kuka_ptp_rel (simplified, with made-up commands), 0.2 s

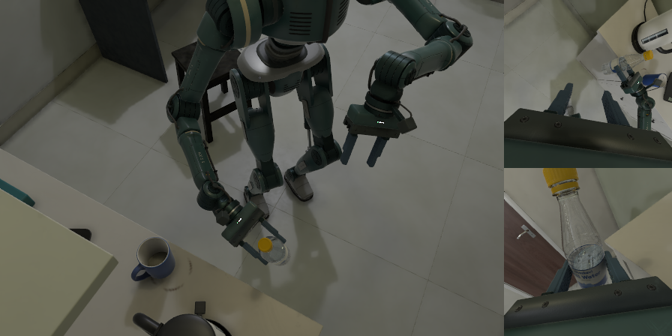R joints -1 32 6 90 -81 31 -50, 549 -351 890, 90 40 -18, 33 -89 -33, 56. L joints 82 2 -67 81 -112 86 -126, 506 -120 1078, 27 -35 -90, -37 -90 24, 55. Torso joints 424. Camera 840 -540 1787, -49 23 -84, 44 90 -1

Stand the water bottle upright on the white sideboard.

R: PTP_REL {A1 5.83, A2 1.71, A3 -2.19, A4 -2.84, A5 -3.15, A6 -0.74, A7 -2.09}
R: GRIP(50.7)
L: PTP_REL {A1 0.02, A2 0.10, A3 0.03, A4 0.23, A5 0.04, A6 0.09, A7 0.12}
